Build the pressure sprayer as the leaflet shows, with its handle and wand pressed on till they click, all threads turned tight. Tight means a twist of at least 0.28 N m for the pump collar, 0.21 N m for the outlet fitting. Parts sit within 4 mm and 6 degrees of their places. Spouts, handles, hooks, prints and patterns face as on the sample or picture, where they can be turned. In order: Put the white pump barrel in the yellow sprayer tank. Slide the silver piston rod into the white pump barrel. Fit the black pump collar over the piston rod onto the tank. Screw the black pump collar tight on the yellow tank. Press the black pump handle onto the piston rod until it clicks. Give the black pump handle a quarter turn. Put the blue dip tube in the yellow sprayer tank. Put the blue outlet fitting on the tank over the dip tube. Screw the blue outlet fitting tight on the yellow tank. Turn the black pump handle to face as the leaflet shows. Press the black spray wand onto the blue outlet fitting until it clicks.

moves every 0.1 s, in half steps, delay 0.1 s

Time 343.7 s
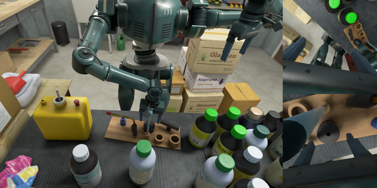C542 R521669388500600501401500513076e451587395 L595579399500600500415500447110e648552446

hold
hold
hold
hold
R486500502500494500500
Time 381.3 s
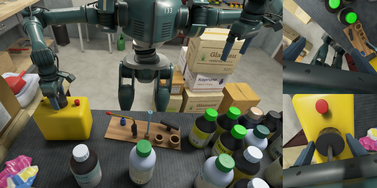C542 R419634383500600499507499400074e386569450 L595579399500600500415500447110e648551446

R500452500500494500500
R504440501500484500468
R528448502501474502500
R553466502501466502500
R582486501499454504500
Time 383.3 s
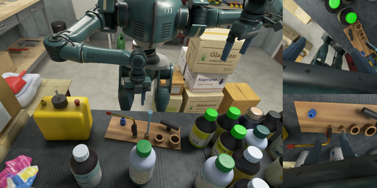C542 R506637386502599487599500516042e430578399 L595579399500600500415500447110e648551446

R604532505495444497500
R602538503494446495500
R598552504496446495500
R587560504496446495500
R568570503496448495500
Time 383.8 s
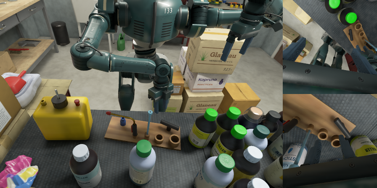C542 R534647387511598487577500564042e453583394 L595579399500600500415500447110e648551446

R547570502497454497500
R525558500499466496500
R508538499499480496500
R500518500499492498500
hold
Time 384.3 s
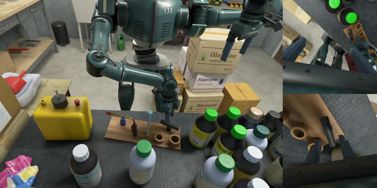C542 R546663388519598490549500587042e463591395 L595579399500600500415500447110e648551446

hold
hold
R501506496
R502516493498498501500
R504530492498496501500
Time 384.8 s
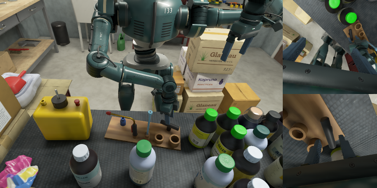C542 R546665387519598490548500588042e463591396 L595579399500600500415500447110e648551446

R508540491
R510546493500498500500
R509546495
R505534496
R503522497
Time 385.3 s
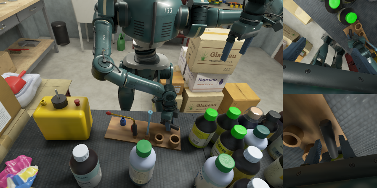C542 R548676385518598490546500589042e467597398 L595579399500600500415500447110e648551446

R502512499
hold
hold
R500498500500500500460
R499498498500500500460
R499500498500500500460
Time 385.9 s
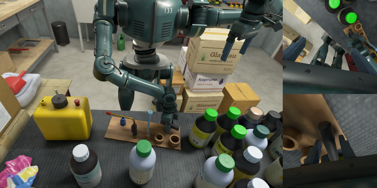C542 R549678385519598490546500589042e468598399 L595579399500600500415500447110e648551446

R500500500500500500466
hold
hold
hold
hold
R500488500
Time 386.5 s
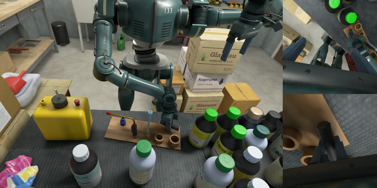C542 R548678385519598490546500589022e468598399 L595579399500600500415500447110e648551446

R500470500
R497444499500496500500
R494422500500492500500
R482408502501490502500
R470404503501490502500
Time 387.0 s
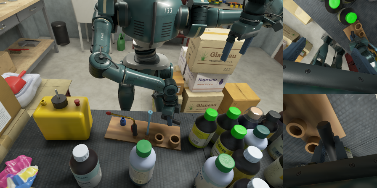C542 R547664385519598491542500591022e465592396 L595579399500600500415500447110e648551446

R453408504502490499500
R439416505502490499500e430442491
R424426505501492502500e424450499
R416438506501492502500e413458509
R408450506502490499500
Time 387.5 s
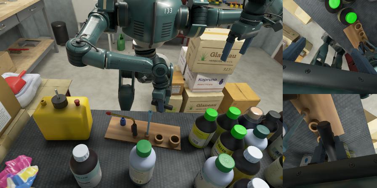C542 R531640387520598492534501594022e448578393 L595579399500600500415500447110e648551446

R401460506502490499500
R397466508501490502500
R397470508501490502500
R397472508500490500500
R396472508502490499500
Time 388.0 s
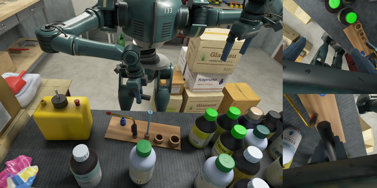C542 R504630388520598494525501597022e422570402 L595579399500600500415499447110e648551446

R397472508503490501500
R397472506501490502500
R399472507500490500500
R397472508500490500500e434484588
R397472508501490502500e447486590
